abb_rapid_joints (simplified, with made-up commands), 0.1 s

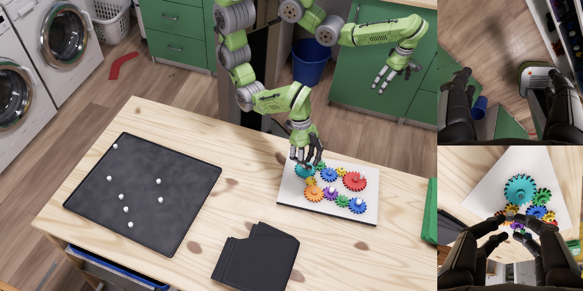R joints 1 -2 38 100 121 148 26, 538 -198 114, 38 2 -92, -6 100 0, 13, tips 18 -15 146, 18 15 146, -18 12 145, -18 -11 146. L joints 26 -36 93 60 71 -161 136, 397 350 97, 0 0 -100, 0 -100 0, 126, tips 18 74 147, 18 -74 147, -18 -74 147, -18 74 147. Torso joints 633. Base. Camera 1037 -808 1148, -55 30 -78, 52 85 -4
T_ROB_R: MoveAbsJ [1.0,-2.3,37.7,100.1,121.4,148.2,26.0], v10, fine, tool0;
T_ROB_R: g_MoveTo 13.1;
T_ROB_R: Set_thumb [18.3,-14.6,146.0];
T_ROB_R: Set_index [18.4,14.6,146.3];
T_ROB_R: Set_middle [-18.4,11.7,145.4];
T_ROB_R: Set_ring [-18.4,-11.1,145.6];
T_ROB_L: MoveAbsJ [25.7,-35.5,92.6,60.3,71.3,-160.9,135.7], v10, fine, tool0;
T_ROB_L: g_MoveTo 126.1;
T_ROB_L: Set_thumb [18.4,74.0,146.6];
T_ROB_L: Set_index [18.4,-74.1,146.5];
T_ROB_L: Set_middle [-18.4,-74.1,146.5];
T_ROB_L: Set_ring [-18.4,74.1,146.5];
Set_torso [632.9];
Set_base [0.0,0.0,0.0];

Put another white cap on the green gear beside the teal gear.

T_ROB_R: MoveAbsJ [-4.4,-1.4,35.8,100.7,122.3,146.6,29.0], v300, fine, tool0;
T_ROB_R: g_MoveTo 9.5;
T_ROB_R: Set_thumb [18.3,-13.0,145.5];
T_ROB_R: Set_index [18.4,12.1,145.6];
T_ROB_R: Set_ring [-18.4,-11.0,145.6];
Set_base [0.0,0.1,0.0];
